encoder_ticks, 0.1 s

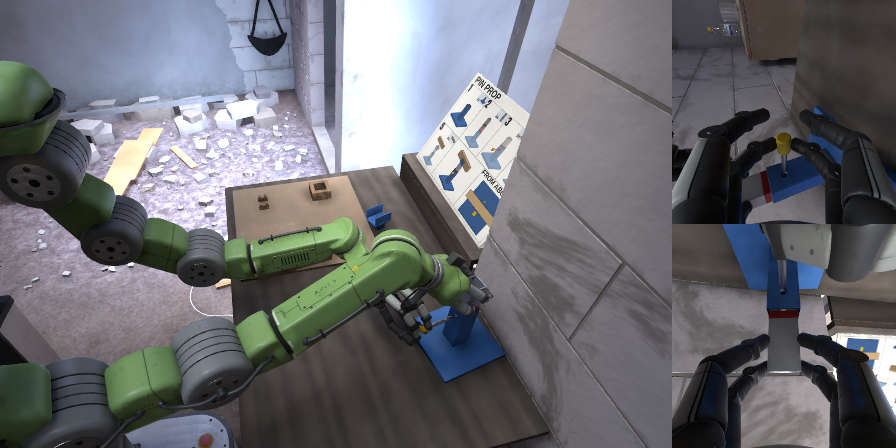R joints -20 37 35 36 157 70 76, 805 48 184, 72 20 -66, -27 96 0, 27, tips 18 -21 146, 18 22 146, -18 22 146, -18 -22 147. L joints 3 19 22 56 90 -79 -59, 702 19 104, 48 -82 -31, -5 32 -94, 32, tips 18 24 147, 18 -24 147, -18 -14 144, -18 15 145. Torso joints 660. Base. Camera 465 -423 825, 11 73 -67, 99 -14 1
1821,2468,2443,2461,3831,2841,2908,27,18,-21,146,18,22,146,-18,22,146,-18,-22,147,2084,2266,2297,2682,3068,1148,1381,32,18,24,147,18,-24,147,-18,-14,144,-18,15,145,660,0,0,2048

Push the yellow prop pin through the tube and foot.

1822,2469,2442,2461,3833,2839,2908,12,19,5,134,19,-12,129,-17,-12,129,-17,10,132,2084,2278,2292,2672,3069,1149,1377,32,18,24,147,18,-23,147,-18,-2,139,-18,3,140,660,0,0,2048
